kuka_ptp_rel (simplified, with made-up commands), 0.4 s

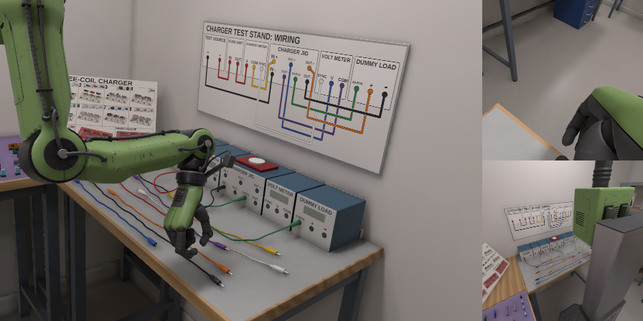R joints -5 20 100 -110 168, 326 -366 80, 34 -19 -92, -91 -32 -28, 6, tips 17 32 106, 18 62 108, 6 43 74, -10 40 66. Torso joints 919. Base. Camera -118 -1001 536, 61 73 -31, 79 -61 11

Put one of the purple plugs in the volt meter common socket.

PTP_REL {A1 -0.97, A2 0.23, A3 1.48, A4 -0.25, A5 0.41}
GRIP(5.9)
SET_base({forward 40.6, left 3.6, turn_left 10.49})
